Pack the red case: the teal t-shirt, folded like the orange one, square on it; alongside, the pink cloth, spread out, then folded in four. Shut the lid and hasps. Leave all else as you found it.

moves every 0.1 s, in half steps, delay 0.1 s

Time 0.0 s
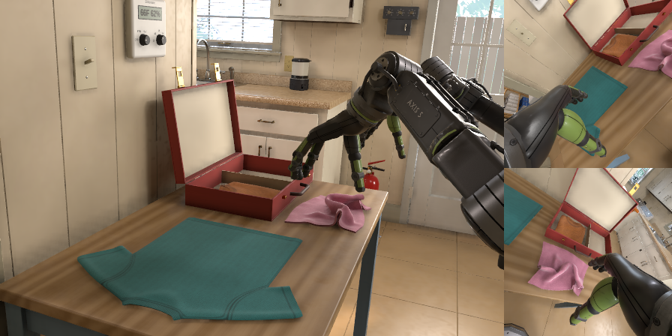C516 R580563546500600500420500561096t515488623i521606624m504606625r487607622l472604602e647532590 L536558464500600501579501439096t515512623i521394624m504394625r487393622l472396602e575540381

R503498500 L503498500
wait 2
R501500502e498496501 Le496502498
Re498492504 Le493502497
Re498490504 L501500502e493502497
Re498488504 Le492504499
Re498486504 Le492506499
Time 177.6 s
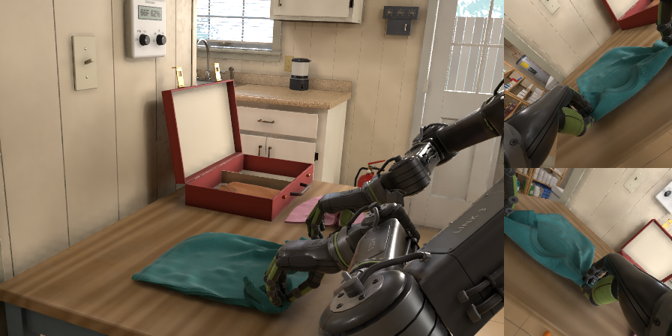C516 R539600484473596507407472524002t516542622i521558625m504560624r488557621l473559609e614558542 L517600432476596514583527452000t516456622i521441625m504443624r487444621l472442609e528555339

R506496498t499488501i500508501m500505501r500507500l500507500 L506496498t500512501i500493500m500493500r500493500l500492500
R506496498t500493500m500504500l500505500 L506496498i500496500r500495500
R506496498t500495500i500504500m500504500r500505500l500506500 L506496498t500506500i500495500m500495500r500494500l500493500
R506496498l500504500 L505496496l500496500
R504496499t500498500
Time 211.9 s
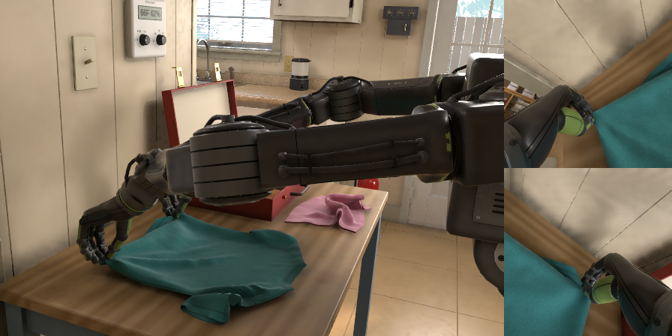C516 R455600517490599504408489537000t517544622i521557625m505554624r488551621l473553609e553530530 L433599462490599504592511462000t516455622i520442625m504445623r487448621l472445609e495531384

R491504504 L491504504
Lt501490496
hold
Ll500501500
hold
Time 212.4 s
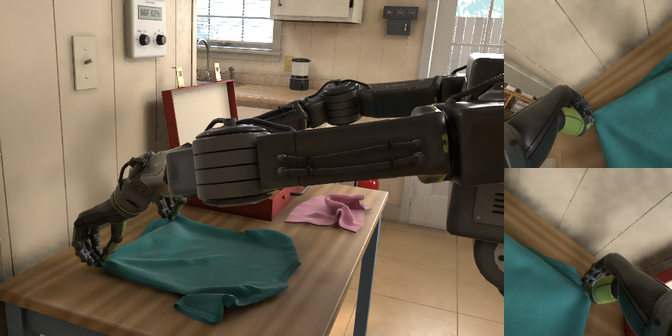C516 R453601517490599504408489538000t517544622i521557625m505554624r488551621l473553609e551532527 L431600463490599504592511462000t516455622i520442625m504445623r487448621l472446609e495532387

hold
R504496499502500506500 L505494496502498506500
R506492498504500509500 L508490497505500514500
R509488499505500514500 L509486496508500519500
R509486496507500517500 L511484495511500522500
R510486497508500519500 L511482495510500525500e500508476
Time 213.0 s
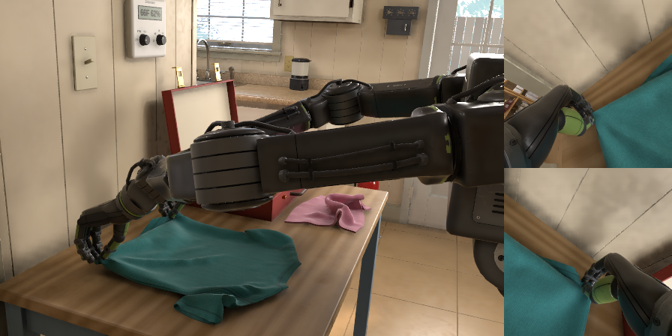C516 R453600517484598506409482537000t517544622i521557625m505554624r488551621l473553609e553532530 L431599463481598507591520463000t516455622i520441625m504445623r487448621l472446609e495533383

R509484496508498521500e515506517 L512482496510500527500m500502500
R509484499508498521500e512508513 L512480496511500529500
R508484497508500521500e511514509 L511482495511500529500
R508486497508500521500e510516507 L509482496512500526500m501502499
R508488497507500520500 L508484497510500525500
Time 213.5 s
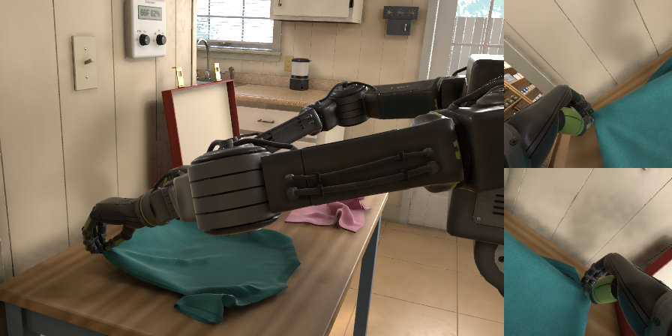C516 R454596517465593514414462535000t517544622i521557625m505554624r488551621l473553609e558534535 L433594462457589517582546467000t516455622i520441625m504445624r487448621l472446609e496537375

R508490497506500515500 L508488497508500521500
R506490498505500511500 L508490497506502515500
L504492499504500509500
L503496500
hold
